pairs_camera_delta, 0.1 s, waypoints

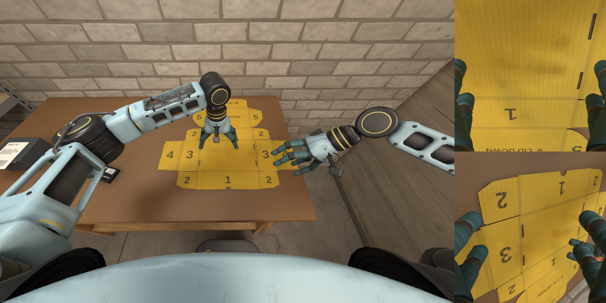R 188 36 475, -62 45 64, -78 -35 -51, 87, tips 19 -51 131, 19 52 132, -19 52 132, -19 -52 132. L -32 -34 572, 0 57 82, -100 0 0, 112, tips 19 66 131, 19 -66 131, -19 -66 131, -19 66 131. Base. Head 0 55. Camera 1401, 0 -57 -82

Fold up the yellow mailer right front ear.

R: position x=-1 y=+6 z=+7 rotation rx=+0.0 ry=+0.1 rz=+0.0 grip=-14 thumb thumb_x=+0 thumb_y=+8 thumb_z=-2 index index_x=+0 index_y=-8 index_z=+0 middle middle_x=+0 middle_y=-8 middle_z=+0 ring ring_x=+0 ring_y=+8 ring_z=+0 | L: position x=+0 y=+16 z=+23 rotation rx=+0.4 ry=+0.8 rz=-0.6 index index_x=+0 index_y=+0 index_z=+0 middle middle_x=+0 middle_y=+0 middle_z=+0 | base forward=+0 left=+0 turn_left=+0.0 | head pan=-0.1 tilt=-0.1
